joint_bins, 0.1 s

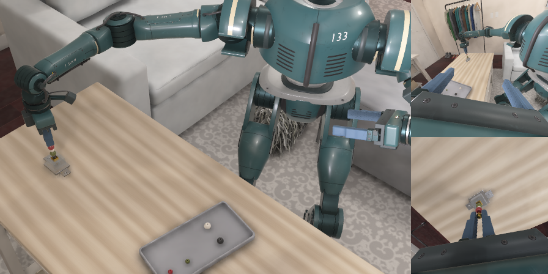R joints 66 79 -62 57 -96 91 -155, 394 -663 110, 0 0 -100, 73 68 0, 12. L joints 43 34 -12 111 -59 87 -57, 377 102 335, -20 -95 -24, -90 28 -33, 110. Torso joints 284. Base. Camera 1274 7 1119, -69 -18 -70, -25 97 0

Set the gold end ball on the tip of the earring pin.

127 128 128 129 128 127 128 19 128 128 128 128 128 128 128 255 128 128 128 128
